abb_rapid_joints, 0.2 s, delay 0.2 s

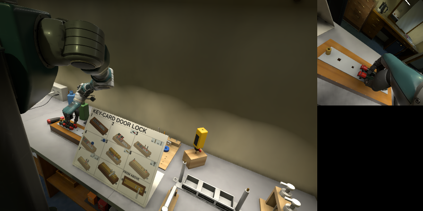R joints 60 4 -95 36 -63 77 63, 494 45 69, -6 3 -100, -76 65 7, 6, tips 14 30 125, 16 59 125, 7 45 63, -10 43 56, -22 42 51. Torso joints 904. Base. Camera -395 -277 637, 88 -21 -42, -18 -98 11
MoveAbsJ [59.9,3.7,-94.9,35.5,-63.0,77.4,62.6], vmax, fine, tool0;
g_MoveTo 6.2;
Set_thumb [14.0,30.5,125.0];
Set_index [16.1,58.6,125.1];
Set_middle [6.6,44.9,63.2];
Set_ring [-10.4,43.2,55.7];
Set_little [-22.0,41.6,50.8];
Set_torso [904.4];
Set_base [0.0,0.0,0.0];

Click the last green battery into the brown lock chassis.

MoveAbsJ [59.8,3.7,-94.9,35.4,-63.0,77.4,62.5], vmax, fine, tool0;
g_MoveTo 10.5;
Set_thumb [14.0,28.5,124.5];
Set_index [14.8,64.1,125.6];
Set_middle [6.6,44.8,63.2];
Set_ring [-10.1,42.7,55.8];
Set_little [-21.2,40.7,51.4];
Set_base [-0.1,0.0,0.0];
